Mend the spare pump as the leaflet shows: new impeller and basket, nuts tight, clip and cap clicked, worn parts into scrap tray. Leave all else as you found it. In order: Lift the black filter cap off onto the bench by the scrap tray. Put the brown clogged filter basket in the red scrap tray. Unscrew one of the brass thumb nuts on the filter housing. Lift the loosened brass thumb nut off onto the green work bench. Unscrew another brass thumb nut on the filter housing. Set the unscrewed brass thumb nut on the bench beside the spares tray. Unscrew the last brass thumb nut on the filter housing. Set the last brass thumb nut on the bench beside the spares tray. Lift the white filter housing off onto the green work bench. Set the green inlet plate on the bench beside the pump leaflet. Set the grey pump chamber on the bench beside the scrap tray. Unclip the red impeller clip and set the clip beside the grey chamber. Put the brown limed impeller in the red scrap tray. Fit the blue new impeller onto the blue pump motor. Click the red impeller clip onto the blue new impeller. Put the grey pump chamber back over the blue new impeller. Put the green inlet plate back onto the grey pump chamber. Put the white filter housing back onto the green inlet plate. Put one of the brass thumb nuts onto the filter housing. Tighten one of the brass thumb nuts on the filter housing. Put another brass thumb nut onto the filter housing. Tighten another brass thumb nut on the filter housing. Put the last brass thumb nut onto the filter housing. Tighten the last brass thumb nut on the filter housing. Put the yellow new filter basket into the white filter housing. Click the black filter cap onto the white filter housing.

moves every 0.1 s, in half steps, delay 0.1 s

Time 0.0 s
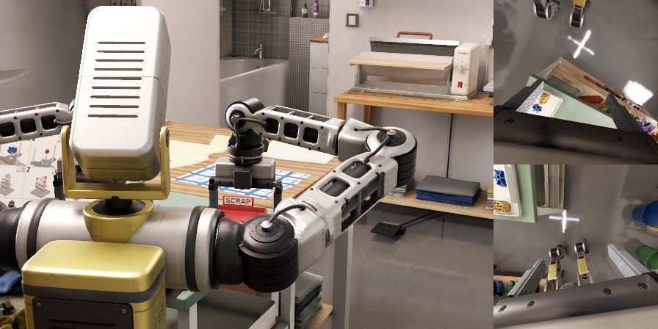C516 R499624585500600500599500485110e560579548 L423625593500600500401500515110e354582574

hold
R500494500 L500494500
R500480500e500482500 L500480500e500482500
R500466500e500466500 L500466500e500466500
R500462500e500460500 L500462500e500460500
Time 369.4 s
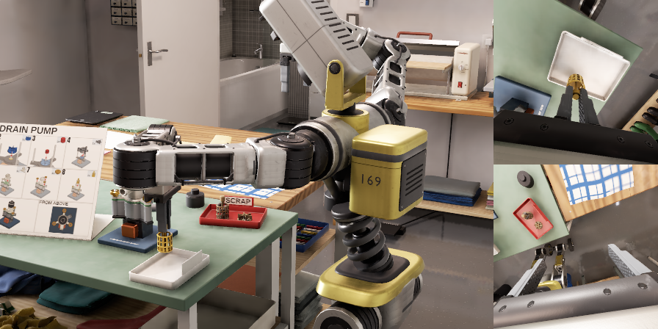C516 R539587760500600500559500581110e600565754 L453651651500600500469500405012e449591576

B500500425
B500500423
B500500423
B500500425
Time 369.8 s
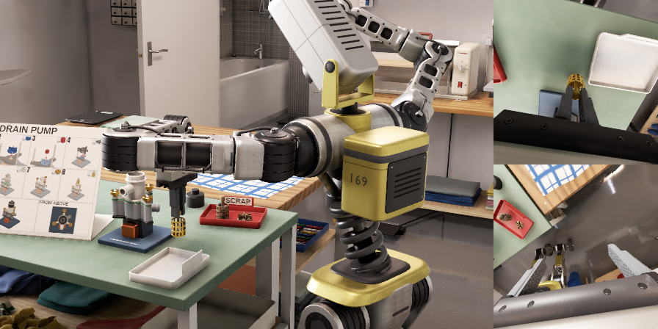C516 R568587762500600500576500565110e626565742 L459651676500600500448500414012e438591604

B500500430
L500500500 B500500436
B500500443
B500500451
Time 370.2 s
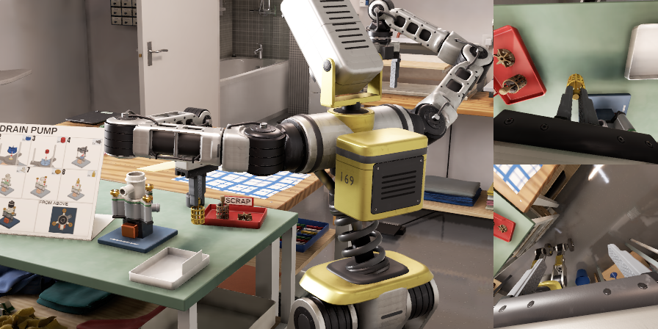C516 R595587758500600500588500548110e648565726 L470651697500600500432500427012e434591631

B500500460
B500500471
L498500499 B500500483
R497500501 B500500493
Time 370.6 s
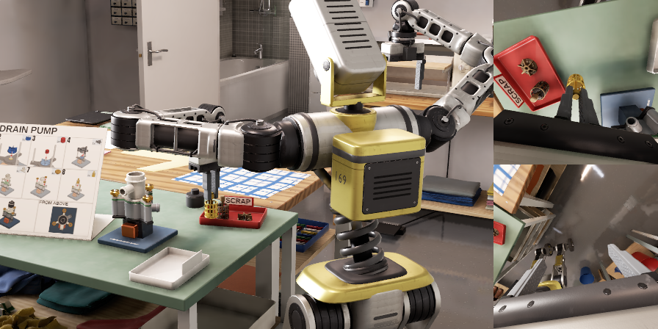C516 R608587754500600500592500538110e658565715 L477651706500600500424500435012e435591647

hold
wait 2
R500500500
hold
hold
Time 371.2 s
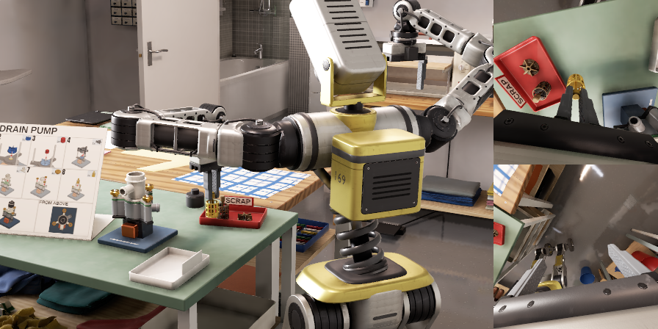C516 R608587754500600500593500538110e659565714 L478651707500600500424500435012e435591649

L485482495
L470462489
L454444484
L442432483
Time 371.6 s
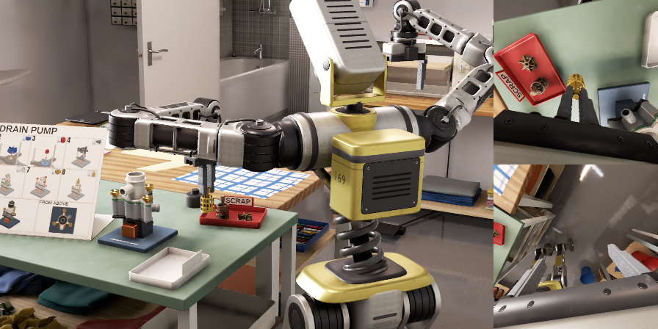C516 R608587754500600500593500537110e659565714 L473646705500600500424500435012e434590646

L436424480
L435420479
L435420479
L435422479
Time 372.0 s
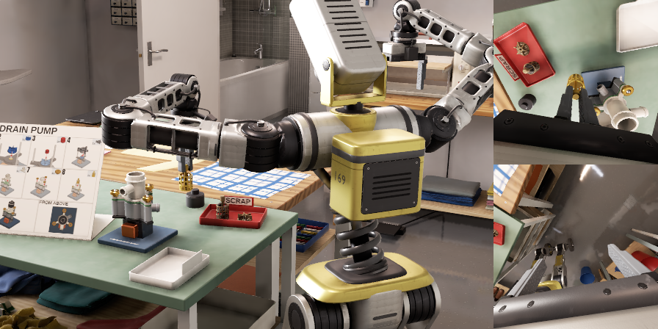C516 R608587754500600500593500537110e659565714 L459628701500600500424500435012e432586636

L428428478
L423436475
L419448474e501488476
L418462476e501490480
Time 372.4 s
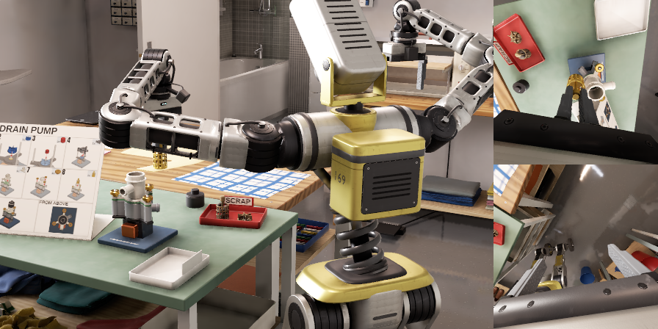C516 R608587754500600500593500537110e659565714 L443613696500600500424501436012e432584629

L434488481
L456512485
L477514493
L494506499
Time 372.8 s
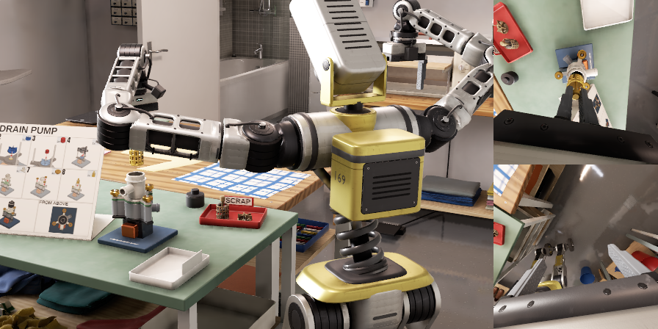C516 R608587754500600500593500537110e659565714 L430612692500600500424500435012e432584625

hold
hold
L500520500
L500536500
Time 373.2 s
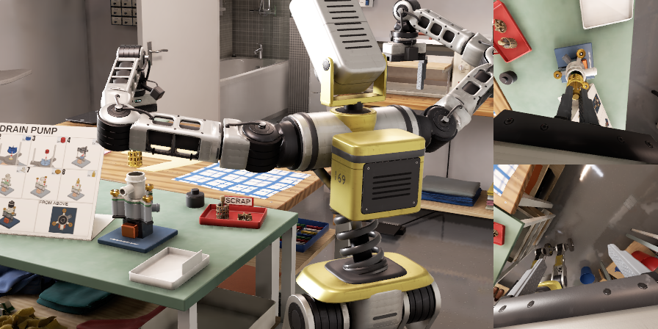C516 R608587754500600500593500537110e659565714 L430612692500600500424500435012e432584625

L499534502
L499524502
L500522500
L501528498
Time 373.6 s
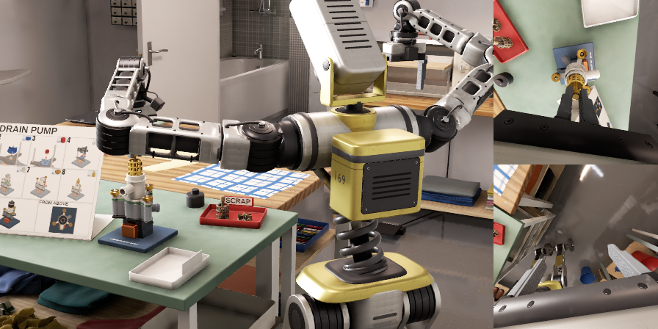C516 R608587754500600500593500537110e659565714 L430619692500600500424500435012e432586623

L500536500
L500540500
L500536500
L500526500
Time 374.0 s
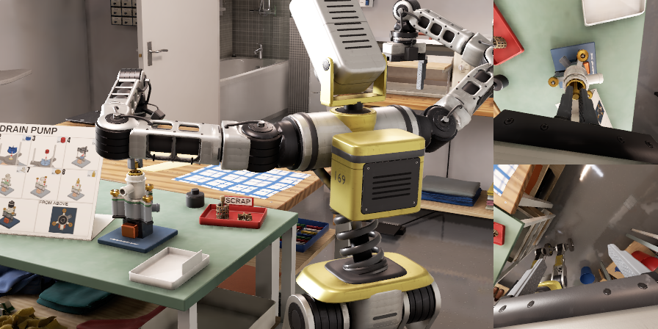C516 R608587754500600500593500537110e659565714 L430626692500600500424500435012e432589622

L500512500
hold
hold
L500502500500500500516
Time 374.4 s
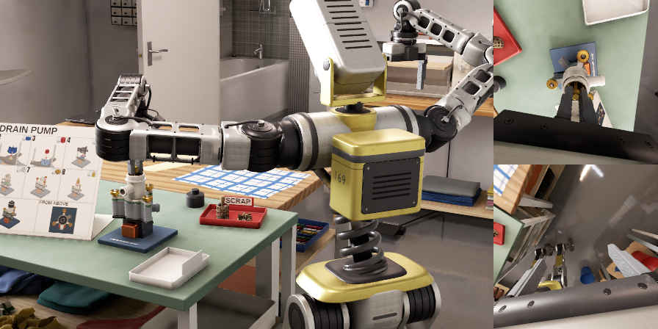C516 R608587754500600500593500537110e659565714 L430629692500600500424500435012e432589621

hold
hold
hold
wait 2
L500470500
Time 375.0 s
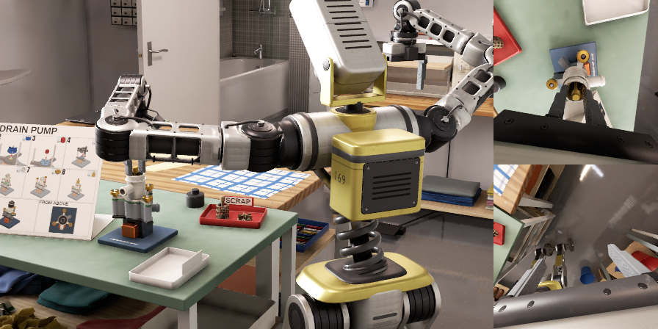C516 R608587754500600500593500537110e659565714 L430630692500600500424500435028e432589621

L503444504500500500540
L512442521500500500540
L519456543500500500537
L530484566e506474561
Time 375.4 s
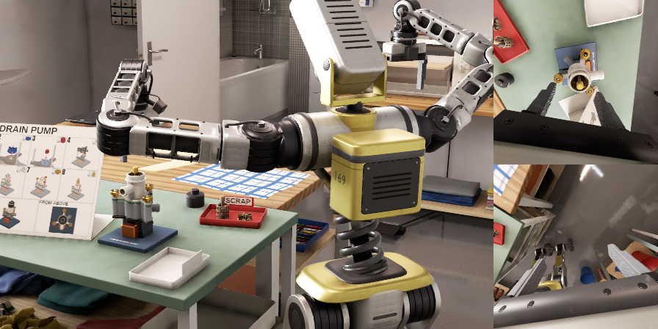C516 R608587753500600500593500537110e659565714 L432620695500600500424500435074e432587625

L539512579
L541526585500500500500
L540532586
L540540582
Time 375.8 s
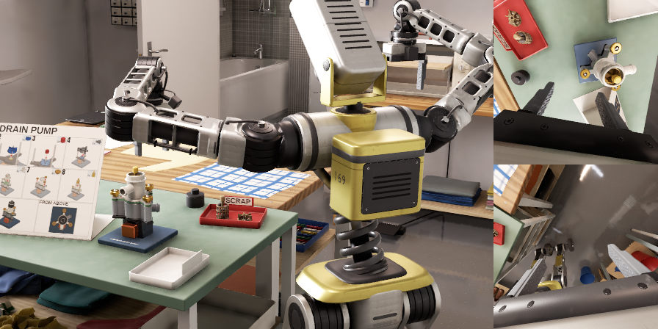C516 R608587754500600500593500537110e659565714 L440622712500600500424500435074e434583640

L538550577
L535556573
L535558573
L535558573
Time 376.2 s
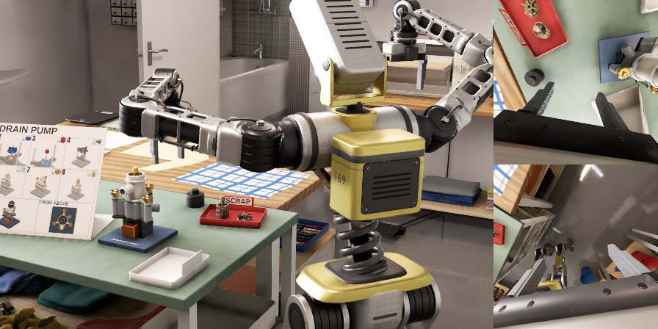C516 R608587754500600500593500537110e659565714 L447631727500600500424500435074e438585656

L535558573
L535558573
L535556575
L534554572
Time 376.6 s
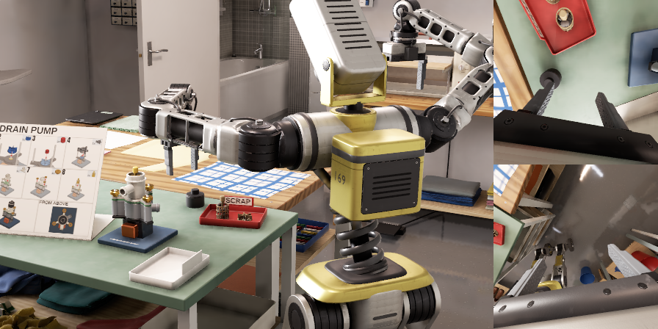C516 R608587754500600500593500537110e659565714 L456646745500600499424500435074e447590672

L533552565
L524546550
L515538534
L505522518
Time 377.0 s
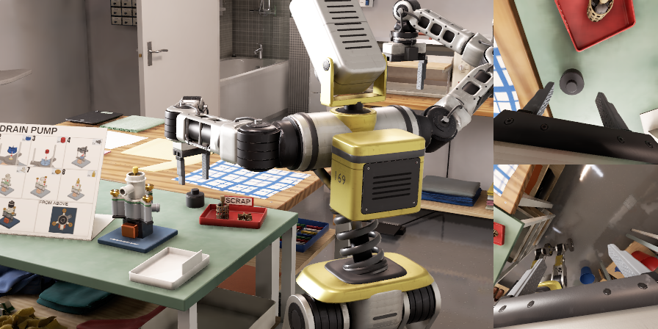C516 R608588754500600500593500537110e659565714 L462656758500600500424500435074e461596685

hold
hold
hold
hold
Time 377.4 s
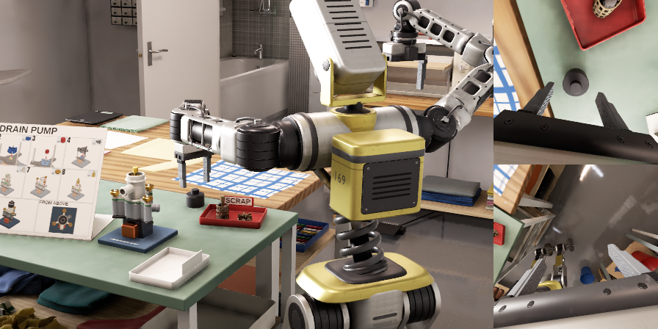C516 R608587754500600500593500537110e659565714 L463658759500600500424500435074e464598687

L500520500
L500542500
L500554500
L500554500
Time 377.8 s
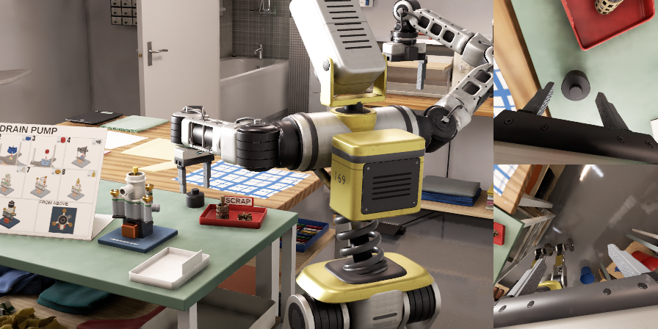C516 R608587754500600500593500537110e659565714 L463664759500600500424500435074e464600687

L500546500
L500534500
L500516500
L500504500
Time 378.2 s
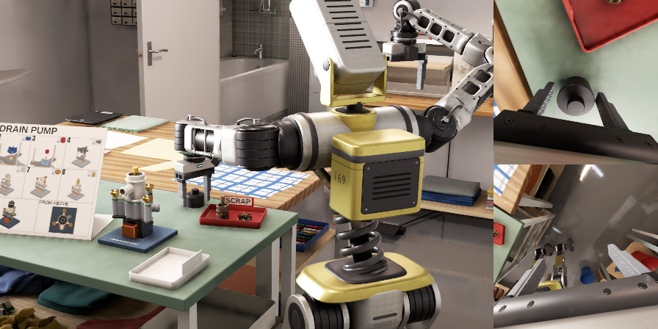C516 R608587754500600500593500537110e659565714 L463673759500600500424500435074e466605688

hold
hold
L499500502500500500460
L499500502500500500460
L500500500500500500460
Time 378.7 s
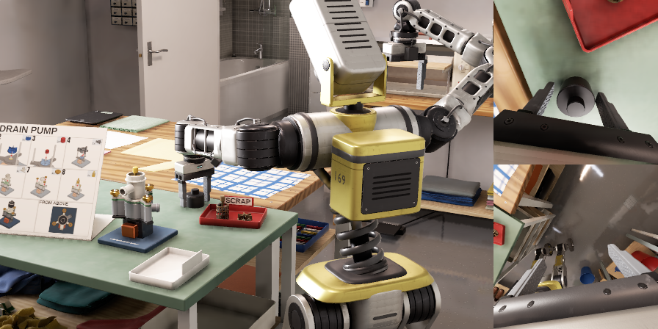C516 R608587754500600500593500537110e659565714 L463673759500600500424500435062e467605688

L500500500500500500490
L500494500500500500490
L500470500500500500490
L497444496
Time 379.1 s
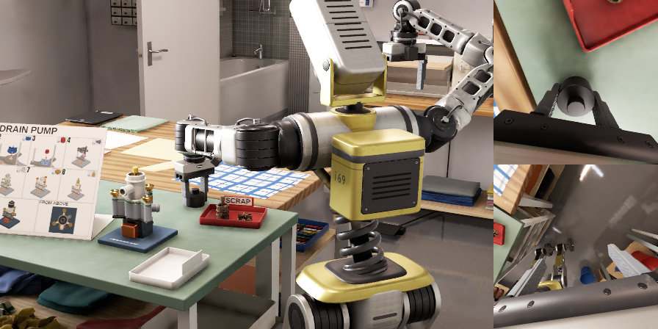C516 R608587754500600500593500537110e659565714 L463672759500600500424500436054e467605688

L492434480
L483436463
L472436444
L466436432
